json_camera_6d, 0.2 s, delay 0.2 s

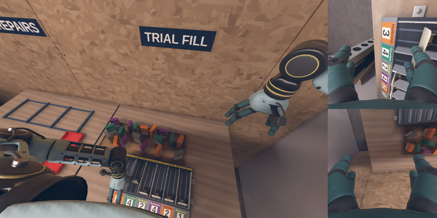R 289 47 417, 0 66 75, -95 -22 20, 112, tips 19 -66 131, 19 66 131, -19 66 131, -19 -66 131. L -198 389 573, -9 90 43, 20 -41 89, 112, tips 19 62 133, 19 -66 131, -19 -66 131, -19 56 134. Base. Head 17 49. Camera 787, 0 -66 -75
{"right": {"position": [0.289, 0.047, 0.417], "rotation": [-0.297, 0.716, -0.631, -0.955, -0.223, 0.197], "gripper": 0.112, "thumb": [0.019, -0.066, 0.131], "index": [0.019, 0.066, 0.131], "middle": [-0.019, 0.066, 0.131], "ring": [-0.019, -0.066, 0.131]}, "left": {"position": [-0.198, 0.389, 0.573], "rotation": [-0.977, -0.162, 0.141, 0.197, -0.411, 0.890], "gripper": 0.112, "thumb": [0.019, 0.062, 0.133], "index": [0.019, -0.066, 0.131], "middle": [-0.019, -0.066, 0.131], "ring": [-0.019, 0.056, 0.134]}, "base": [0.000, 0.000, 0.000], "head": [0.301, 0.849]}

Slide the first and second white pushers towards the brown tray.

{"right": {"position": [0.289, 0.045, 0.421], "rotation": [-0.297, 0.714, -0.634, -0.955, -0.223, 0.196], "gripper": 0.112, "thumb": [0.019, -0.066, 0.131], "index": [0.019, 0.066, 0.131], "middle": [-0.019, 0.066, 0.131], "ring": [-0.019, -0.066, 0.131]}, "left": {"position": [-0.182, 0.336, 0.622], "rotation": [-0.977, -0.162, 0.142, 0.197, -0.410, 0.890], "gripper": 0.112, "thumb": [0.019, 0.069, 0.130], "index": [0.019, -0.066, 0.131], "middle": [-0.019, -0.066, 0.131], "ring": [-0.019, 0.074, 0.127]}, "base": [0.000, 0.000, 0.000], "head": [0.301, 0.849]}
